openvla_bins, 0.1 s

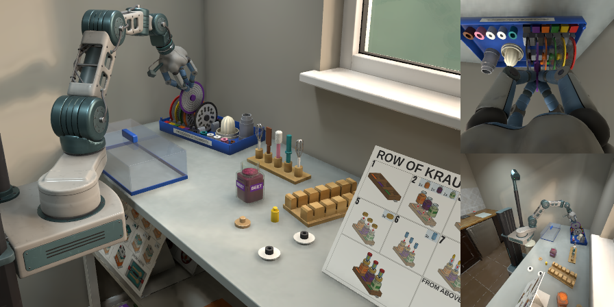R -156 -242 1870, 34 66 67, -9 -69 72, 7, tips 0 -13 157, 13 0 157, 0 13 157, -13 0 158. Base. Camera 701, -1 -92 -39

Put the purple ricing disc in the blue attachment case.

132 133 135 128 128 128 0 128 128 128 128 128 128 128 128 128 128 128 128 128 128 128
